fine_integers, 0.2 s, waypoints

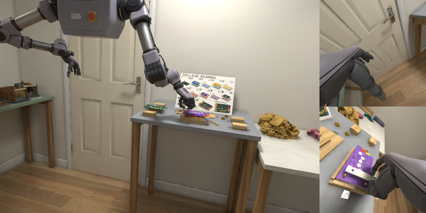R 238 -495 80, 0 1 -100, -18 -98 -1, 6, tips 15 30 109, 22 57 110, 5 45 63, -12 43 56, -28 40 51. L 291 342 216, 0 0 -100, -100 0 0, 96, tips 15 12 123, 26 -105 124, 5 -106 125, -16 -106 122, -40 -102 103. Base. Camera -1020 -641 400, 94 24 -24, 26 -96 7
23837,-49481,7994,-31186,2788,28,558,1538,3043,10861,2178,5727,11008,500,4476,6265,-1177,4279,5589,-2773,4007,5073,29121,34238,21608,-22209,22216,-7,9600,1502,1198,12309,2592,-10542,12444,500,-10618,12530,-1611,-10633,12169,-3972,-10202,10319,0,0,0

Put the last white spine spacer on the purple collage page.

24227,-49068,7875,-31278,2797,-56,0,1723,3900,10502,2080,4946,10604,500,4478,6257,-1166,4284,5582,-2750,4015,5066,29124,34247,21614,-22208,22215,-6,9600,1500,1194,12310,2592,-10540,12445,500,-10616,12531,-1611,-10632,12169,-3972,-10201,10319,1,-10,-1
